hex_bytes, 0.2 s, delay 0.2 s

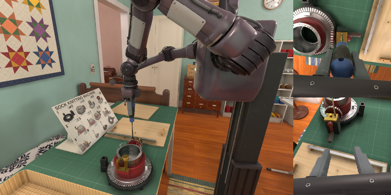R -108 337 892, 4 64 -76, -100 0 -6, 44. L -74 296 678, 1 100 0, 22 -1 98, 33. Base. Camera 560, 0 32 95, 100 0 0

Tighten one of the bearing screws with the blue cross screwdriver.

8008008008008008009988018018008087EDDA5FFF800800800
